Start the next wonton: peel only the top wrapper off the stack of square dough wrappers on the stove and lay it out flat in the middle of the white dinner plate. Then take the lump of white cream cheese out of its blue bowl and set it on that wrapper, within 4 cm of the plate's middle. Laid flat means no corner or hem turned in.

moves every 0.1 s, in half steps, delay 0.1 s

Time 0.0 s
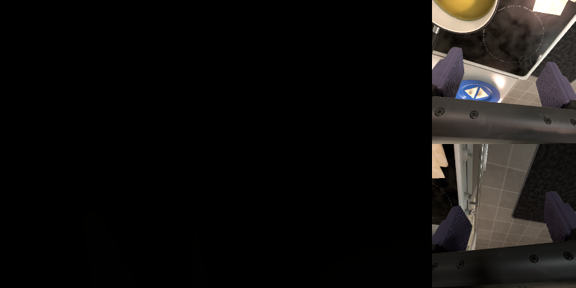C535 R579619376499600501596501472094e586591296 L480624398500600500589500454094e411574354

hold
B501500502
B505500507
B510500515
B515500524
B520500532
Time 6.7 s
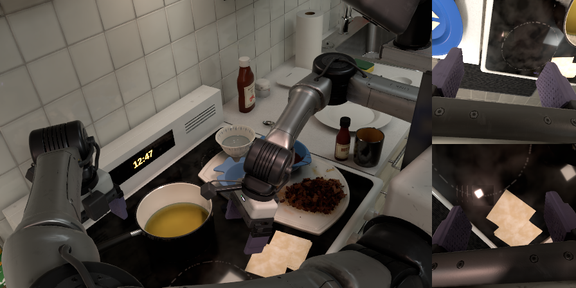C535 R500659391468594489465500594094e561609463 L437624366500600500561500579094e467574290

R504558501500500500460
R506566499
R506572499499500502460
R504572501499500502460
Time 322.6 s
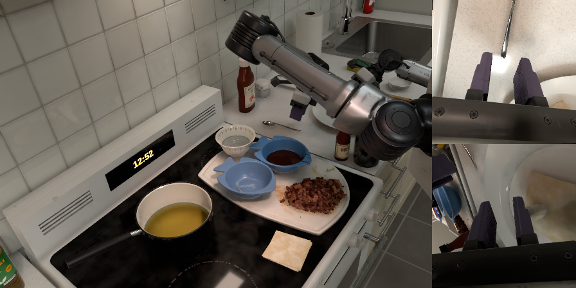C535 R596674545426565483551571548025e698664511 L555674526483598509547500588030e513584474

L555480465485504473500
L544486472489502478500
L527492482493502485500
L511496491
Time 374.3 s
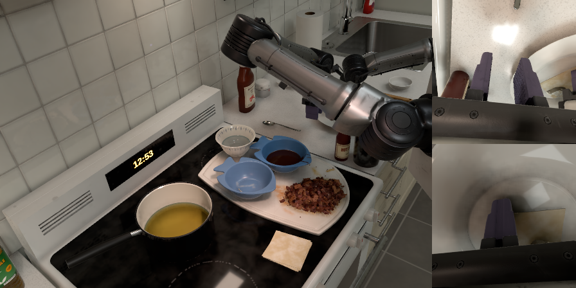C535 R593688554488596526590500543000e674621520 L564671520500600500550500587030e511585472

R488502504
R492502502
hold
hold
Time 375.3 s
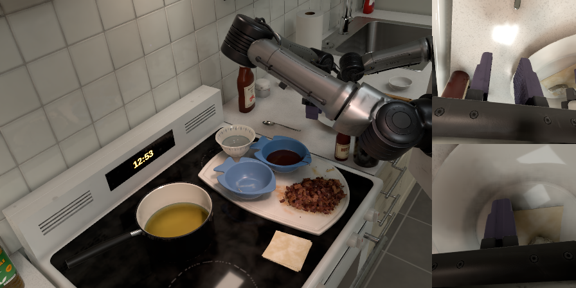C535 R591685554488596526590500543000e673620519 L564671520500600500550500587030e511585472

R509428494502504501500
R513424492502504501500
R514428490502506501500
R512440493
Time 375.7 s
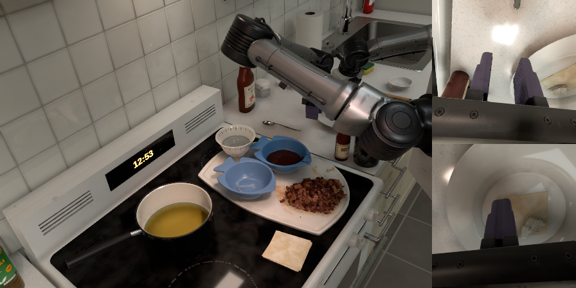C535 R593669553488595528591500541000e678609520 L564671520500600500550500587030e511585472

R509456494500504500500
R502476497
R501490498
hold
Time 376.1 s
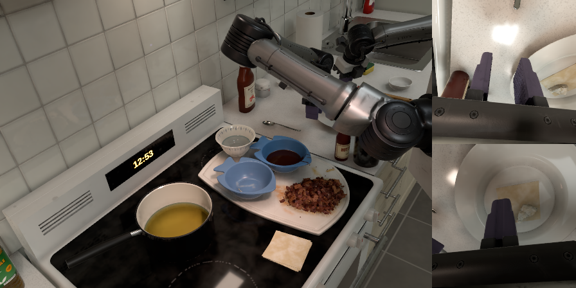C535 R595661552488595529592500538000e679606520 L564671520500600500550500587030e511585472

hold
hold
R516492491500502500540 L497484501500500500540
R535482480502504501540e537474503 L493468500500500500540
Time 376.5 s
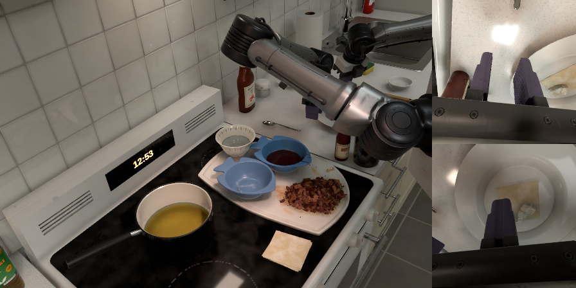C535 R596661551488595528593500538000e680605520 L564670520500600500550500587030e511584472

R551472472502504501540 L491456499500500500540
R559470467503506499540 L491454499500500500540
R564466464503506499540 L491452499500500500540
R561466464502506501540 L491452499500500500535
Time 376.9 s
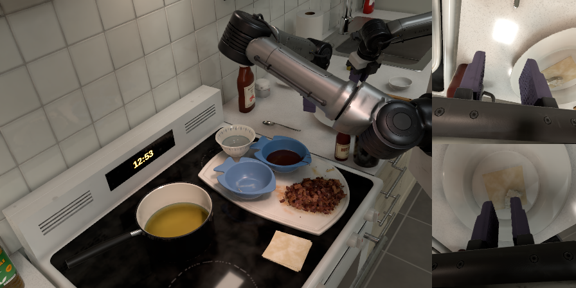C535 R607655545489594531594500534028e692598520 L562660520500600500550500587054e509580467

R552472470502504501540 L491458499
R539480478502504501540 L493466500e493498485
R521488487500502500534 L496480499e496500492
hold
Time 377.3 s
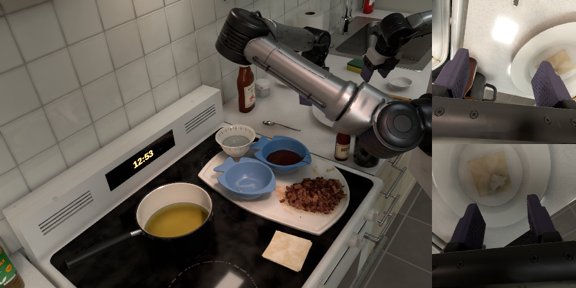C535 R616650540489594533595500532064e701594519 L560653520500600500550499587080e508579463

hold
hold
L500500500
hold
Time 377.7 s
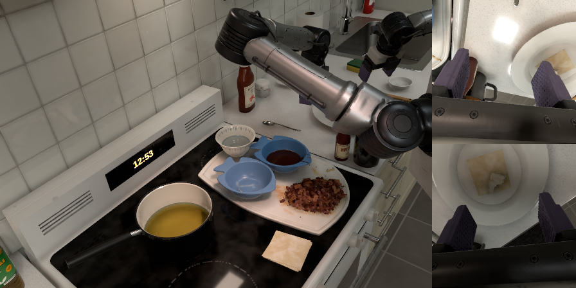C535 R616650540489594532595500532080e701594519 L560653520500600500550500587080e508578463

hold
hold
hold
hold
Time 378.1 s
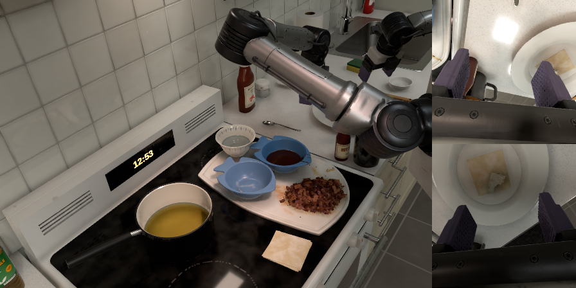C535 R616650540489594532595500532080e701594519 L560653520500600500550500587080e508578463

hold
hold
hold
hold
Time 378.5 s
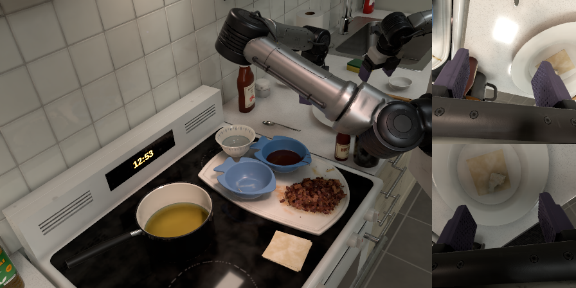C535 R616650540489594532595500532080e701594519 L560653520500600500550500587080e508578463

done
